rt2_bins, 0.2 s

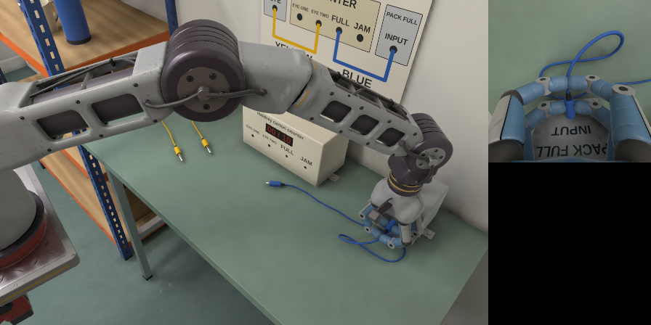R 902 -412 34, 0 0 -100, -9 100 0, 0, tips 18 -8 130, 18 4 130, -18 11 129, -18 -12 129. Camera 377 -625 693, 44 59 -68, 79 -61 -1

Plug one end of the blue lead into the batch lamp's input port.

0 132 129 128 128 128 128 255 128 128 128 128 128 128 128 128 128 128 128 128
